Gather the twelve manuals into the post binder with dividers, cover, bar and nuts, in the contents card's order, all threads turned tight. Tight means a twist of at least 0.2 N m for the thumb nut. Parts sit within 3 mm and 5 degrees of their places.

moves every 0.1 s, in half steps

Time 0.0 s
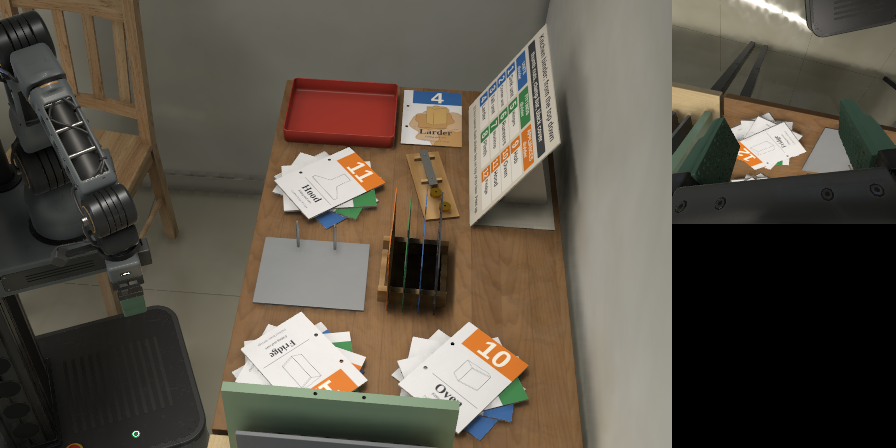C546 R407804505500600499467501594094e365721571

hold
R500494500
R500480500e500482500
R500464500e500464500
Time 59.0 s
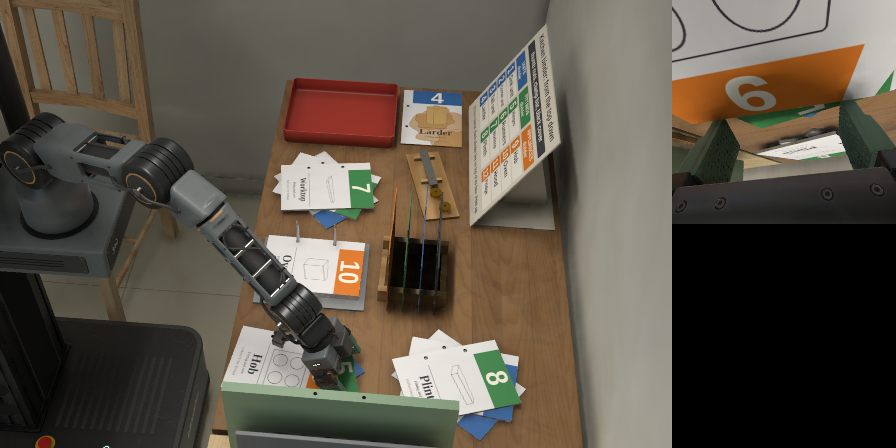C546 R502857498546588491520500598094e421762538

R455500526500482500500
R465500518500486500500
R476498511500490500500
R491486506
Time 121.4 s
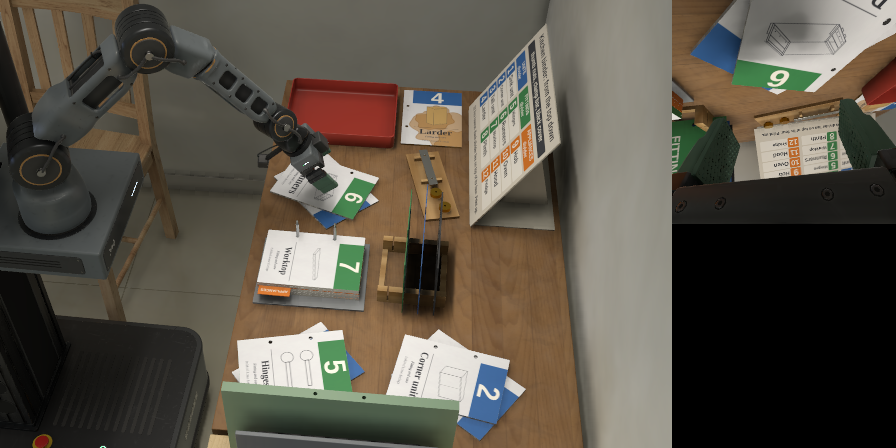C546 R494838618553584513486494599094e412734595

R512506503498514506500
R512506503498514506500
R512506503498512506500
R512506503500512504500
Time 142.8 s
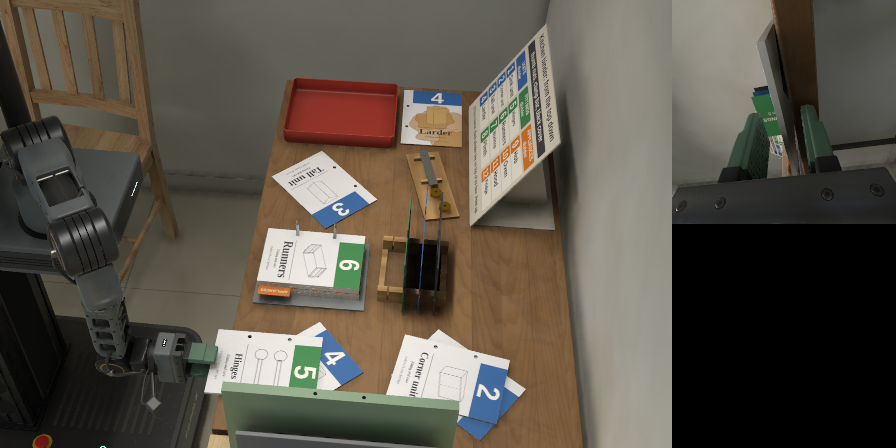C546 R441860507600500491500600500032e393775509

hold
hold
R500500500500500500468
hold
hold
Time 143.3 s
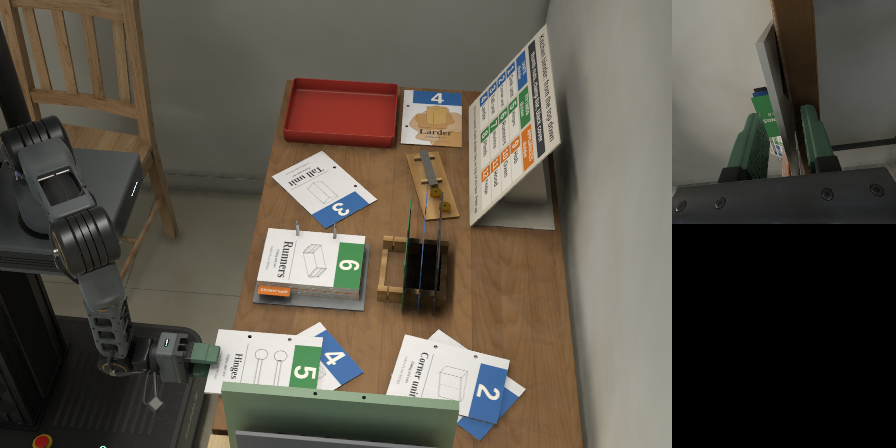C546 R442860507600500491500600500032e394775509

hold
hold
hold
hold
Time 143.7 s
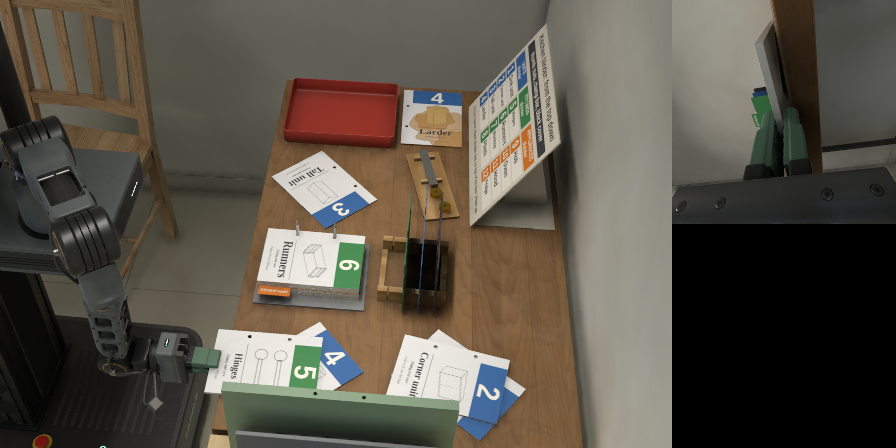C546 R442860507600500491500600500005e394775509

hold
R500498500
R501490498
R503478499
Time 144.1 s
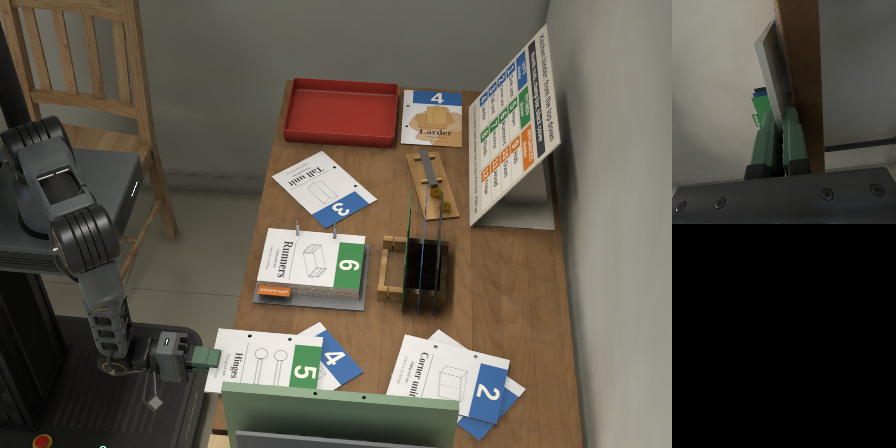C546 R442859507600500491500600500004e394774509

R507456500
R511436502
R517420511
R521416526
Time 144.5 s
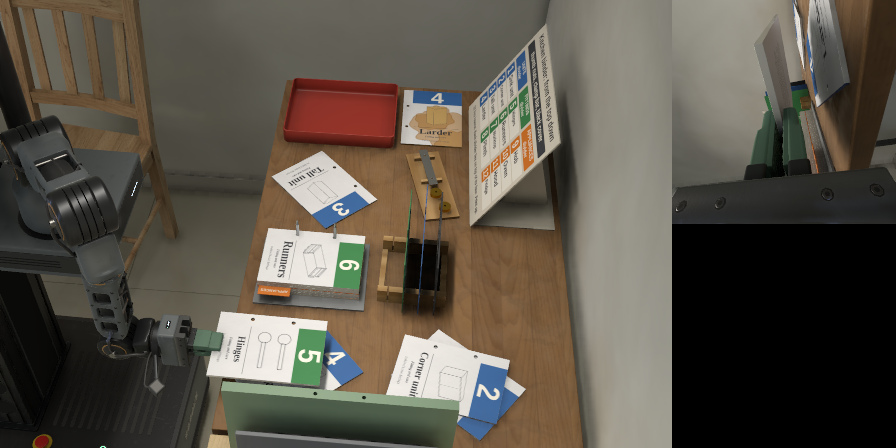C546 R445844508600501491499600500004e394762513

R528430552
R534450577
R535472594
R534488598
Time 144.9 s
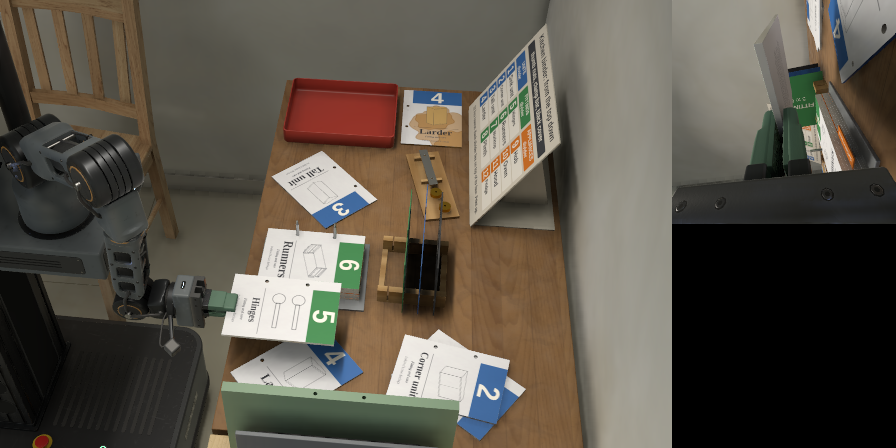C546 R452835525600501491499600500004e403750525

R531498599
R531498599
R532498602
R533498600
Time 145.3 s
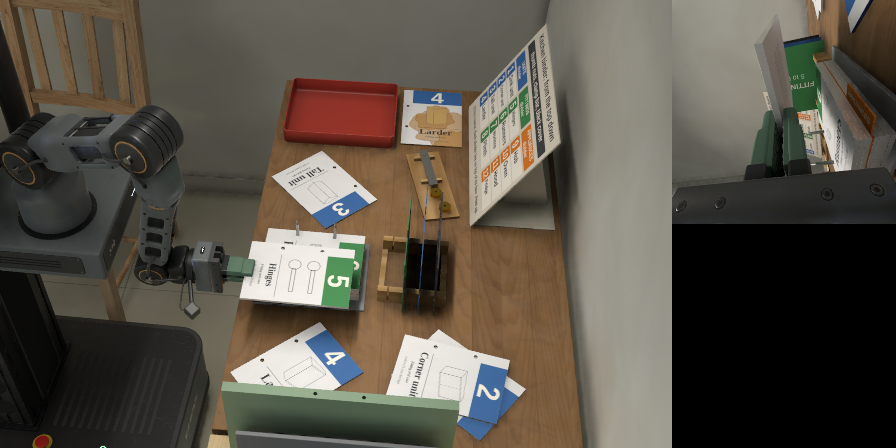C546 R459835546600500491500600500004e417751544

R530500593
R526502586
R517506570
R510510554
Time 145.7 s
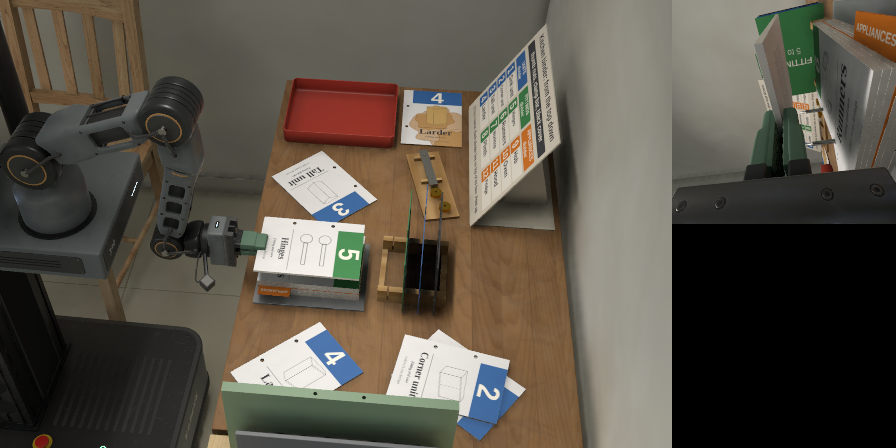C546 R463836563600500491500600500004e425752565

R505510537
R503508525
R501506513
hold
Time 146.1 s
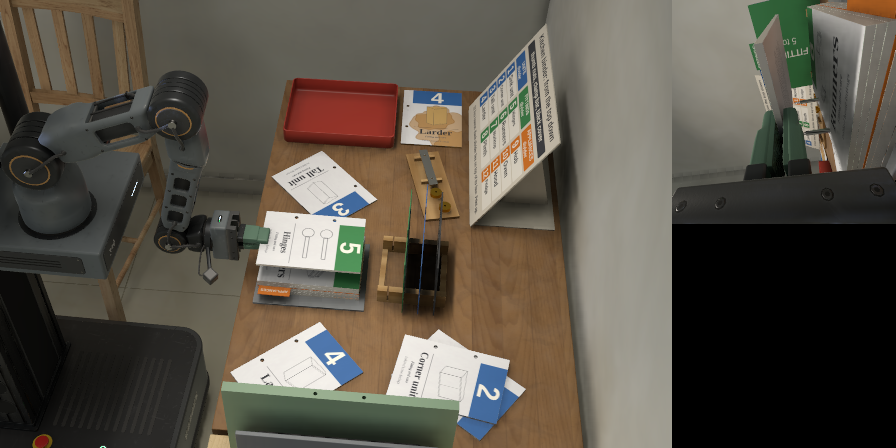C546 R464838568600500491500600500004e427754572

hold
hold
hold
R500506500499500497500
R502512501
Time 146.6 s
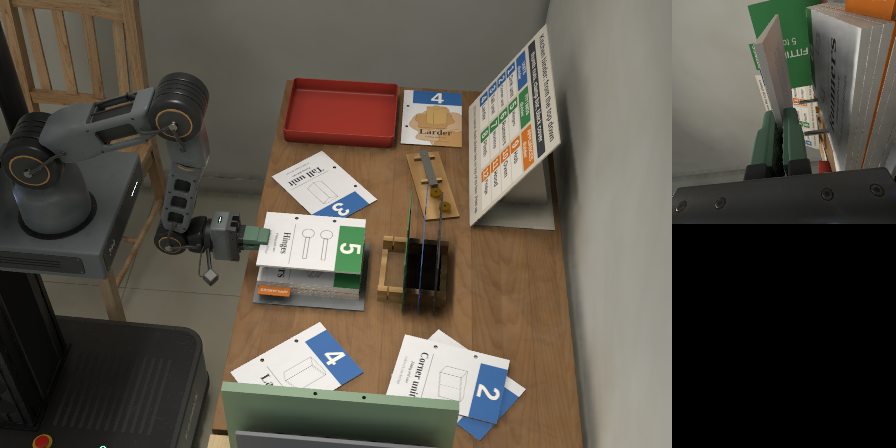C546 R464839568600500491500600500004e427755572

R502518501499500497500
R500520500
R500520500
R500516500
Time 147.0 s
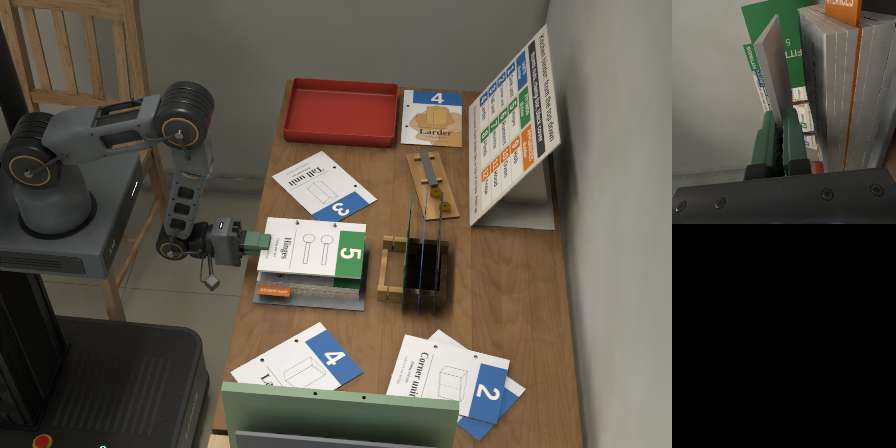C546 R464843568600499491501600500004e429759572

R500510500
hold
hold
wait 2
R500504500499500502500
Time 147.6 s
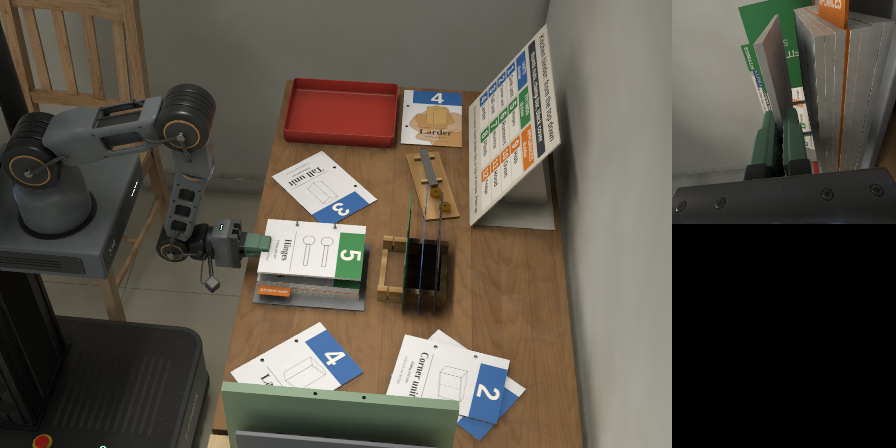C546 R464844568600499491501600500004e430761572

R500508500500500504500
R500512500500500507500
R500512500502500508512
R500502500
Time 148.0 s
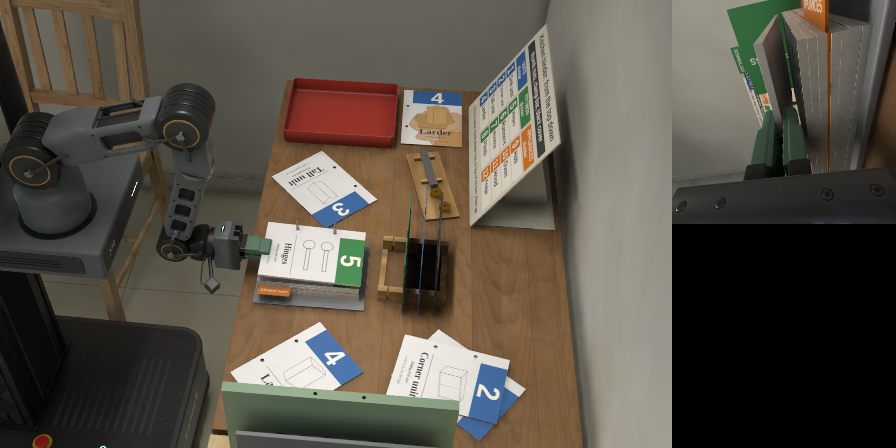C546 R464846568599505491495600500004e430761572

R500494500
hold
hold
R493500500
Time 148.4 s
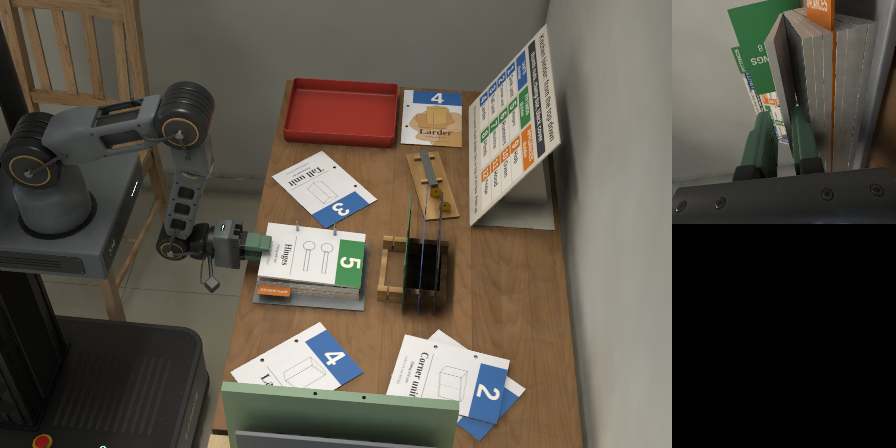C546 R464845568599505491495600500016e429760572

R486500500
R475500503
R469500504
R472498503
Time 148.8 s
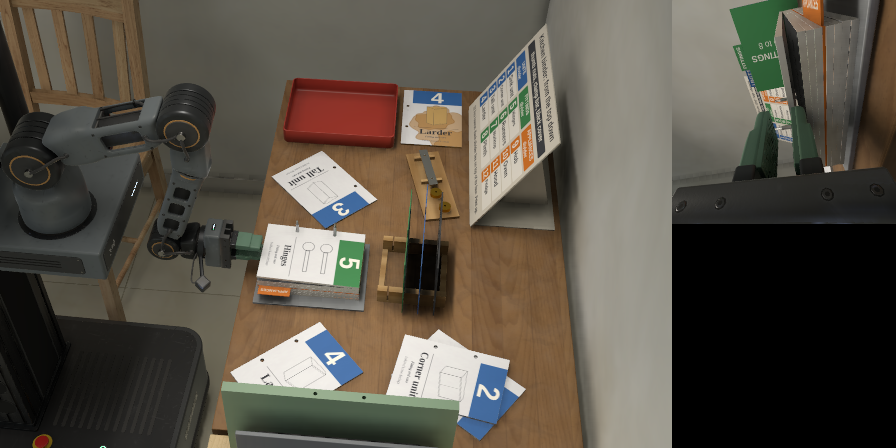C546 R459845569599505491495600500016e430761572

R480496501
R490488501
R500476500498498499500
R513454499490490489500
